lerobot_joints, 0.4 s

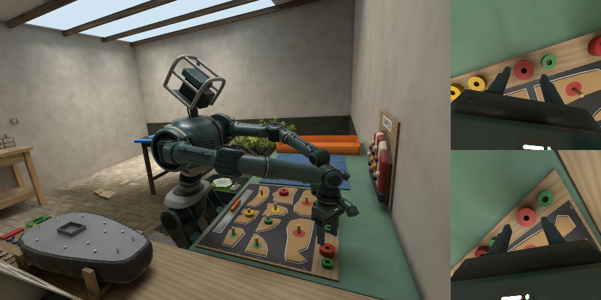R joints 91 20 -110 49 -76 76 -123, 614 -201 70, -1 -1 -100, -49 -87 1, 62. L joints 87 0 -104 47 94 -67 18, 610 -13 67, 17 -10 -98, -50 -87 0, 62. Torso joints 398. Base. Camera 637 -907 559, -44 86 -25, 90 43 -10
{"right_j1.pos": 90.5, "right_j2.pos": 19.8, "right_j3.pos": -110.2, "right_j4.pos": 48.9, "right_j5.pos": -76.2, "right_j6.pos": 75.9, "right_j7.pos": -123.3, "right_grip.pos": 56, "left_j1.pos": 87.0, "left_j2.pos": -0.2, "left_j3.pos": -104.0, "left_j4.pos": 47.1, "left_j5.pos": 94.0, "left_j6.pos": -66.9, "left_j7.pos": 18.0, "left_grip.pos": 56, "t1.pos": 398.3, "forward.pos": 0.0, "left.pos": 0.0, "turn_left.pos": 0.0}

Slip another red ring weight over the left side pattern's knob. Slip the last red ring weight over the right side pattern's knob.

{"right_j1.pos": 87.6, "right_j2.pos": 19.5, "right_j3.pos": -110.6, "right_j4.pos": 48.2, "right_j5.pos": -77.4, "right_j6.pos": 72.6, "right_j7.pos": -123.4, "right_grip.pos": 56, "left_j1.pos": 84.1, "left_j2.pos": -1.2, "left_j3.pos": -106.9, "left_j4.pos": 44.5, "left_j5.pos": 94.1, "left_j6.pos": -62.7, "left_j7.pos": 17.0, "left_grip.pos": 56, "t1.pos": 398.1, "forward.pos": 0.0, "left.pos": 0.1, "turn_left.pos": 0.0}
